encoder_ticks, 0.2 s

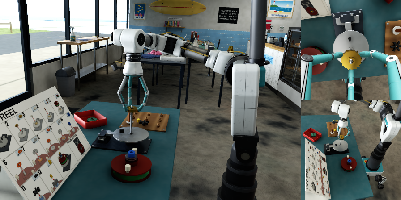R joints 108 20 -87 94 -79 96 13, 483 46 177, 0 0 -100, -47 -88 0, 49, tips 0 -30 198, 27 16 199, -26 16 199. Torso joints 267. Base. Camera 105 1030 540, 28 -92 -29, -95 -30 5
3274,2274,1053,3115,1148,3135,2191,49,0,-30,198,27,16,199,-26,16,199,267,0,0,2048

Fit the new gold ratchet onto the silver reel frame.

3269,2275,1050,3118,1144,3130,2192,35,0,-12,194,0,1,190,0,1,190,267,0,0,2048
